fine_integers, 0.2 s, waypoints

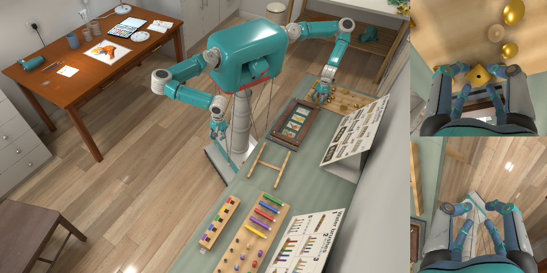R 362 -393 161, 0 -1 -100, -99 -12 0, 36, tips 0 -24 123, 25 0 123, 0 25 123, -25 0 123. L 318 361 28, 0 0 -100, 57 82 0, 45, tips 0 29 123, 29 0 123, 0 -29 123, -30 0 123. Base. Camera 1161 -838 1246, -58 27 -77, 46 88 -4
36190,-39321,16054,23453,-20796,27,3561,0,-2418,12289,2454,0,12297,0,2483,12300,-2468,0,12311,31839,36066,2804,-9419,-29935,59,4524,0,2942,12301,2940,0,12306,0,-2921,12316,-2956,0,12296,0,0,0

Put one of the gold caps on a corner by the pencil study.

36189,-39320,16054,23454,-20795,27,3596,0,-2353,12228,2486,0,12349,0,2512,12310,-2499,0,12321,31762,36023,2682,-9420,-29939,51,4572,0,2960,12304,2932,0,12272,0,-2977,12256,-2963,0,12258,30,1,-1
